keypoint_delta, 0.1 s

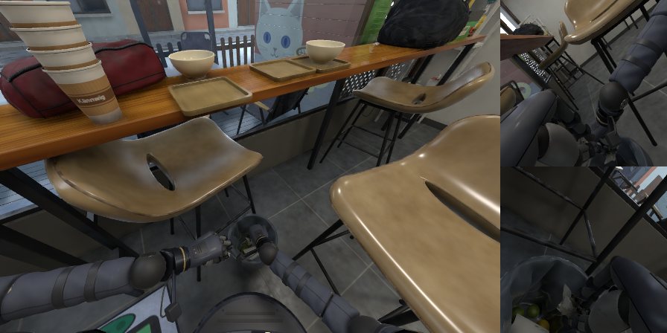R 16 810 323, -4 99 16, -29 -16 94, 12, tips 14 24 126, 22 51 126, 4 53 127, -12 47 122, -28 49 109. L -77 579 178, 34 92 20, -79 40 -47, 3, tips 17 -32 124, 20 -44 124, 4 -54 126, -13 -51 121, -28 -49 109. Base. Head 0 45. Camera 1198, 0 71 71, 100 0 0

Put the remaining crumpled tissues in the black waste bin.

R505516515496498512503502488t501514497i499493498m500495498r500500500l500501500 L500500500504499502497503498t499495499i500500499m501503498r500501500l500500500 B500500500
